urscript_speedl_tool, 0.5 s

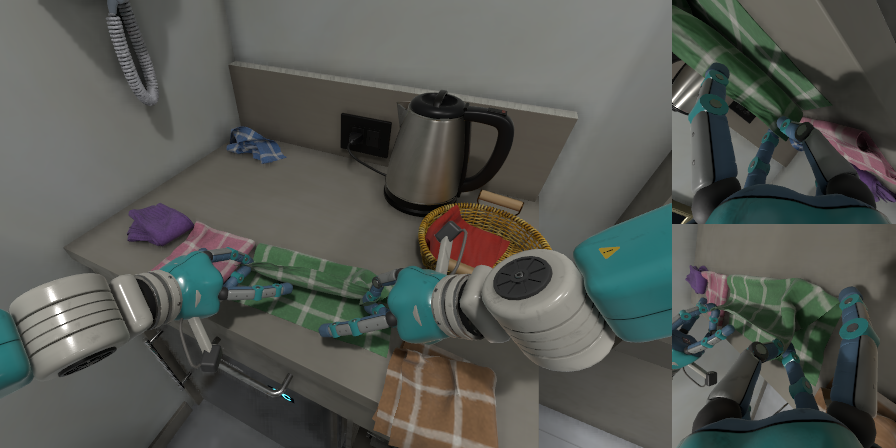R 48 358 248, -52 69 50, 34 71 -62, 0, tips 0 -4 124, 76 0 122, 0 4 127, -75 0 122. L -136 361 307, 43 52 73, -21 85 -48, 0, tips 0 -1 123, 76 0 122, 0 -9 126, -83 0 119. Base. Head 13 41. Camera 533, 0 66 75, 100 0 0

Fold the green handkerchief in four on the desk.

speedl(in_tool([-0.003, -0.002, -0.001, 0.00, 0.00, -0.01]), a=5) # right
rq_move(255) # right
set_thumb([0.000, 0.000, 0.000]) # right
set_index([0.000, 0.000, 0.000]) # right
set_middle([0.000, 0.000, 0.000]) # right
set_ring([0.000, 0.000, 0.000]) # right
speedl(in_tool([0.000, 0.000, 0.000, 0.00, 0.00, 0.00]), a=5) # left
rq_move(255) # left
set_thumb([0.000, 0.000, 0.000]) # left
set_index([0.000, 0.000, 0.000]) # left
set_middle([0.000, 0.000, 0.000]) # left
set_ring([0.000, 0.000, 0.000]) # left
set_base([0.000, 0.000, 0.000])
set_head([0.00, 0.00])
